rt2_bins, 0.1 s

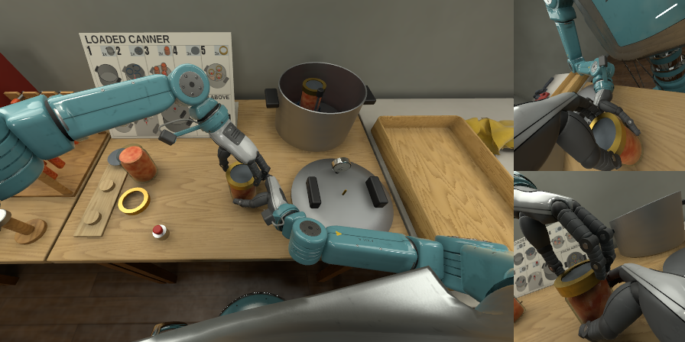R 431 -39 833, 48 76 -44, 85 -53 0, 66, tips 15 7 124, 24 88 125, 6 89 125. L 432 -39 905, -1 0 -100, 59 81 0, 68, tips 15 -5 125, 24 -88 125, 6 -88 125. Base. Camera 149 -15 1323, 55 -12 -82, -21 -98 0

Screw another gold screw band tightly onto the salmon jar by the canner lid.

0 128 128 128 128 128 128 118 128 128 128 128 128 128 128 128 128 128 128 128 128 128 102 112 128 128 128 128 128 128 128 128 128 128 128 128
